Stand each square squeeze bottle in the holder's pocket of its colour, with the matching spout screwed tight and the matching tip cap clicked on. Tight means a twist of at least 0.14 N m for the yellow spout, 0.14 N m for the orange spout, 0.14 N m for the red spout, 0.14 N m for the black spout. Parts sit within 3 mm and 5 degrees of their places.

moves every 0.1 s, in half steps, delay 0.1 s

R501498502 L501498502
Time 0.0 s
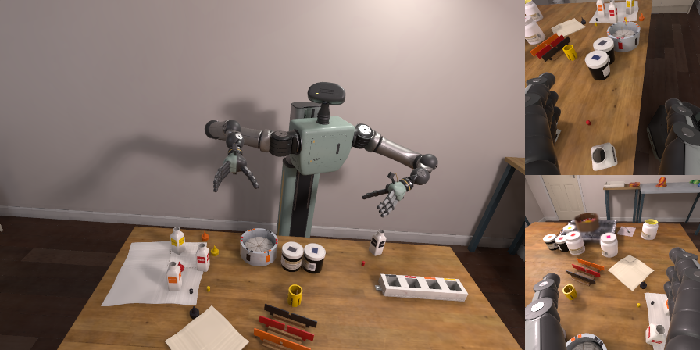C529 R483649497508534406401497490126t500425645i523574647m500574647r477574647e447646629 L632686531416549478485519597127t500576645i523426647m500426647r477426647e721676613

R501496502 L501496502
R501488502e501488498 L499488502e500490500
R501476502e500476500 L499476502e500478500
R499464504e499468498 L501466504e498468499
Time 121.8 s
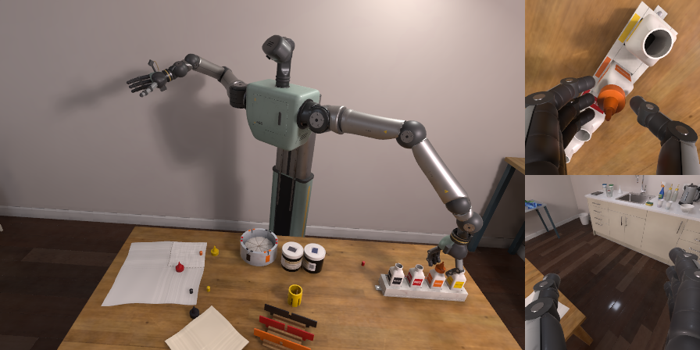C529 R359598619425534444439497579126t500425645i523574647m500574647r477574647e451597719 L683714466494600508554510417043t500531645i523471647m500470647r477471647e636596506

L501498504498400499500
L501498504498400499500
L500498506500398500500
L498498506500398500500
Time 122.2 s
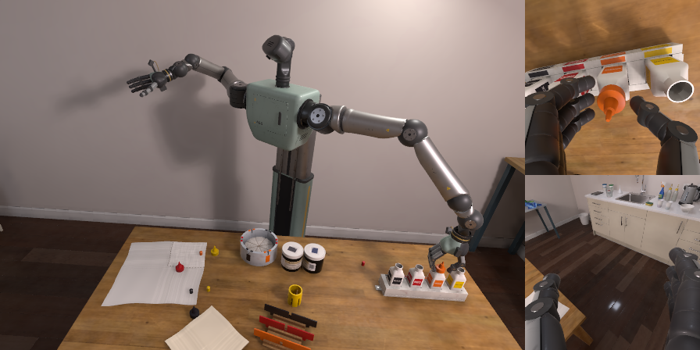C529 R359598619425534444439497579126t500425645i523574647m500574647r477574647e451597719 L683714467490600501597510478043t500531645i523471647m500470647r477471647e640596511

L499498504500400500500e521496535
L497498503500400500500
L496498505500400500500
L497498503498398499500
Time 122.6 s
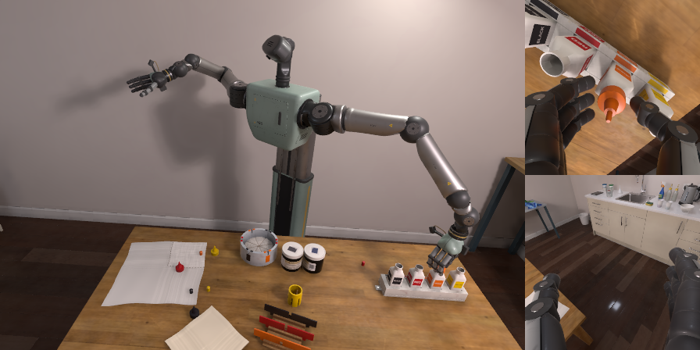C529 R359598619425534444439497579126t500425645i523574647m500574647r477574647e451596719 L683714467492600495585510552043t500531645i523471647m500470647r477471647e644595517

L496498501498402499500
L495498503500400500500
L496498501500400500500
L496498499500400500500
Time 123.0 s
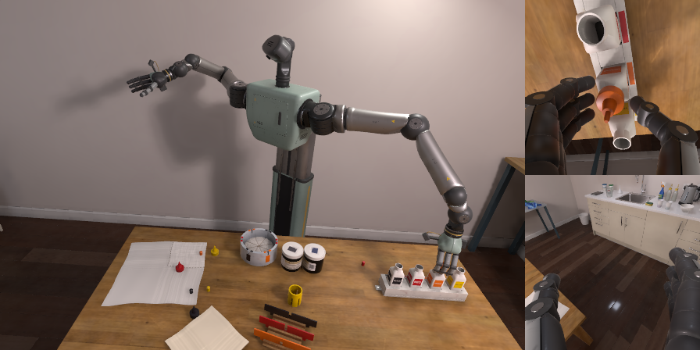C529 R359598619425534444439497579126t500425645i523574647m500574647r477574647e451597719 L682714468498600490524510597043t500531645i523471647m500470647r477471647e648595524

L498498501500428500500
L498498501500468500500
hold
hold
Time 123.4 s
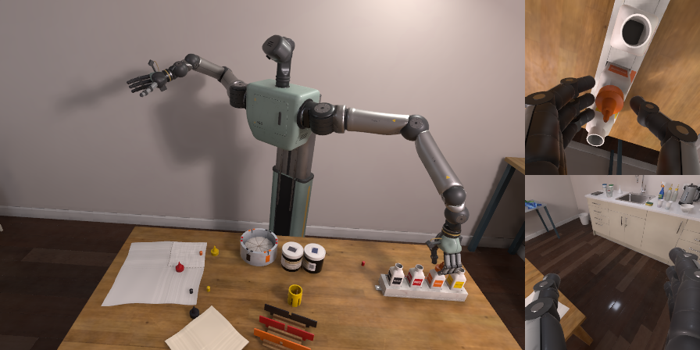C529 R359598619425534444439497579126t500425645i523574647m500574647r477574647e451597719 L682714468502600491481510598043t500531645i523471647m500470647r477471647e649597528

Lt500497500i500502500m500503500r500502500
Lt500494500i500506500m500506500r500506500
Lt500491500i500509500m500509500r500509500
Lt500489500i500511500m500511500r500511500
Lt500498499i500501500m500502499r500501500
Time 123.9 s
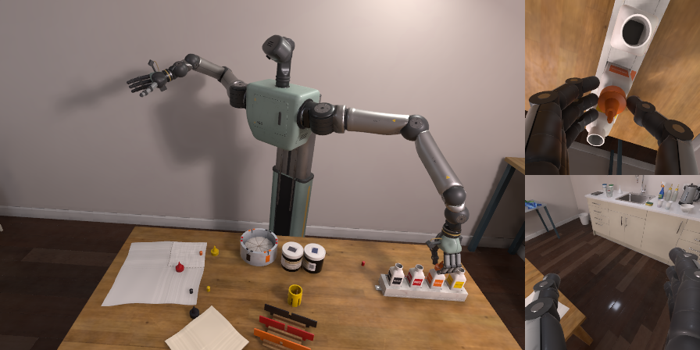C529 R359598619425534444439497579126t500425645i523574647m500574647r477574647e451597719 L682714467502600491482510598032t500525645i523478647m500476647r477477647e649597527

Lt500492497i500501499m500506498r500501499
Lt500486494i500503498m500510496r500503498
Lt500482493i500506497m500512496r500507497
Lt500485494i500505498m500513496r500505498
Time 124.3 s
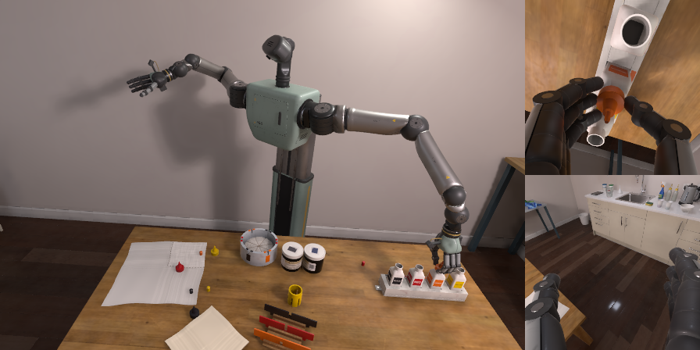C529 R359598619425534444439497579126t500425645i523574647m500574647r477574647e451597719 L682714467502600491482509598030t500521644i523482645m500474647r477481645e649597527

Lt500485495i500505499m500519495r500505499
Lm500521494r500505499
hold
L500498500500510500500i500502500m500522494
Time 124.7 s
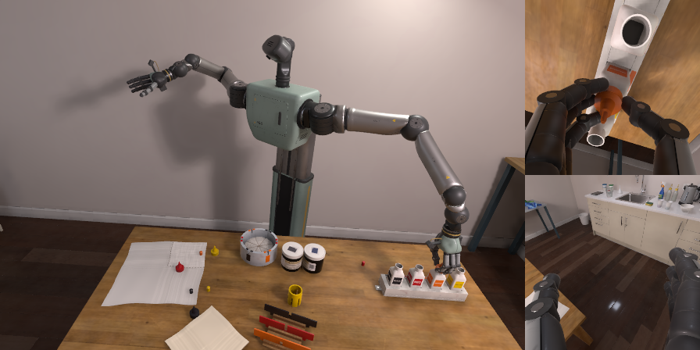C529 R359598619425534444439497579126t500425645i523574647m500574647r477574647e451597719 L682714467502600491482510598029t500519644i523487644m500473647r477485644e649597527

L500500500500548500500
L502502501500584500500
L502500501500598500500
L502498501500602500500
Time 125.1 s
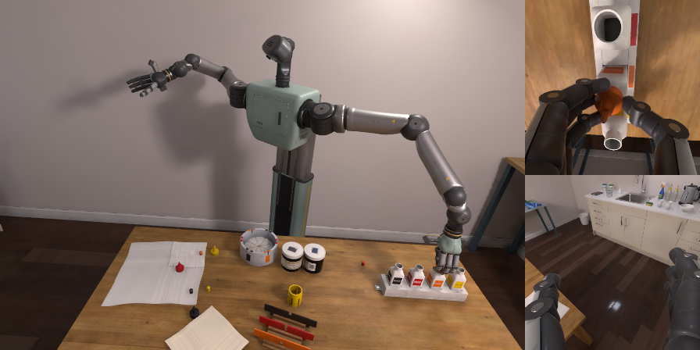C529 R359598619425534444439497579126t500425645i523574647m500574647r477574647e451597719 L682714467498600491525510596029t500519644i523488644m500473648r477486644e648595525

L502498501500604500500
L502500501500604500500
L501500498500602500500
L501498498500602500500
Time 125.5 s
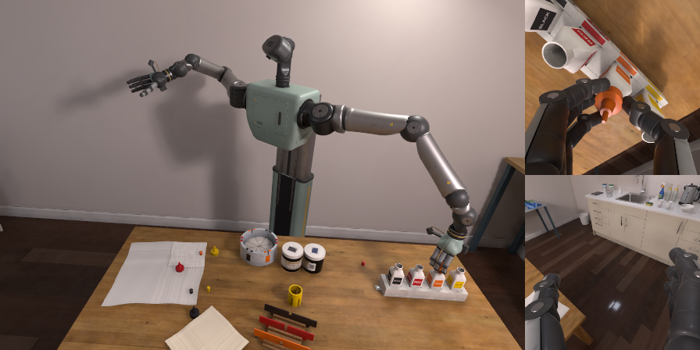C529 R359598619425534444439497579126t500425645i523574647m500574647r477574647e451597719 L683715467492600495586510550029t500519644i523488644m500473648r477486644e645594519

L501498498500600500500
L499498498500602500500
L499498498500602500500
L499498498502602501500
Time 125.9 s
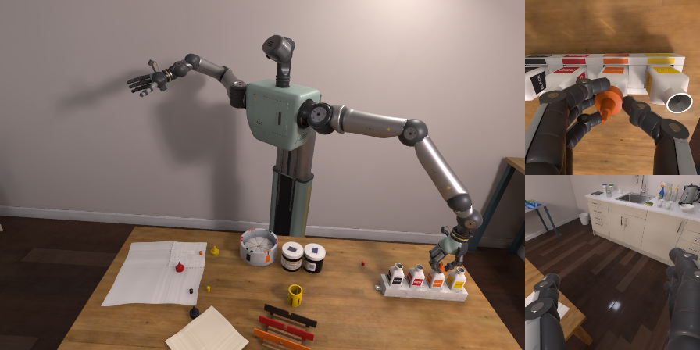C529 R359598619425534444439496579126t500425645i523574647m500574647r477574647e451597719 L683715467490600502596510475029t500519644i523488644m500473648r477486644e641596512

L499498498502602501500t500485495m500522493
L498500499500602500500
L496498499500602500500
L496498501500602500500
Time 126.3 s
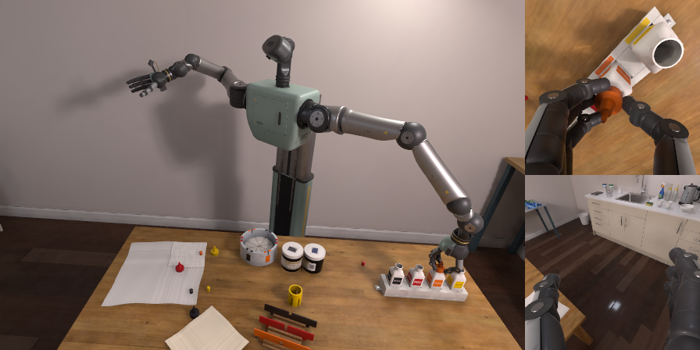C529 R359598618425534444439496579126t500425645i523574647m500574647r477574647e451597719 L683715466494600508551510415029t500519644i523488644m500473648r477486644e637597507

L496498501500604500500
L496498501502604501500
L498498501502602501500
L498498501500598500500e491482493
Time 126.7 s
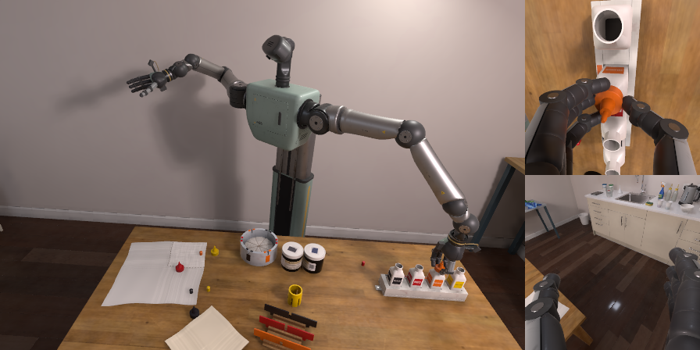C529 R359598619425534444439496579126t500425645i523574647m500574647r477574647e451597719 L682715466502600510476510403029t500519644i523488644m500473648r477486644e634594504

L497498503500582500500
L497498503500566500500
L499498504500554500500
L499498502500548500500
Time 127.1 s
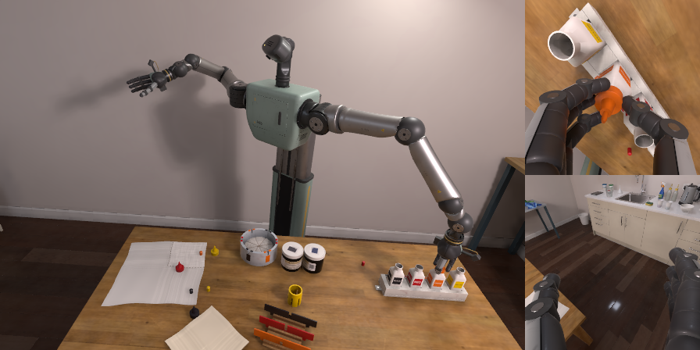C529 R359598619425534444439496579126t500425645i523574647m500574647r477574647e451596719 L682715466507600507426510433029t500519644i523488644m500473648r477486644e632591502

L499498502500544500500
L499496504500546500500
L499496504500546500500
L499498502501540498500t500486495i500502499m500523492
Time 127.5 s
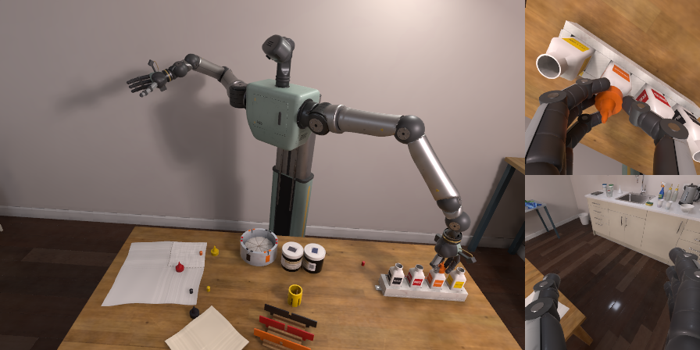C529 R359598618425534444439496579126t500425645i523574647m500574647r477574647e451596719 L682715466508600504408509463029t500519644i523488644m500473648r477487644e631589501

L499498502501524498500
L499498502500494500500i500501500r500501500
hold
hold
